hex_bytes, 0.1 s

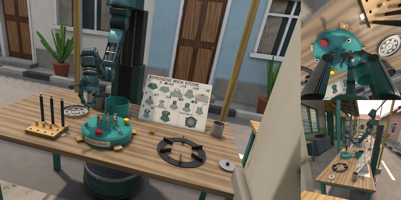R -254 418 917, -4 99 12, -27 -12 96, 5, tips 0 -10 150, 12 7 152, -7 4 151. Base. Camera 595, 4 36 93, 99 -12 0

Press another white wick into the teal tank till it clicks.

73985C7DF7F680B77A9E9800800800800800800800800800800800800
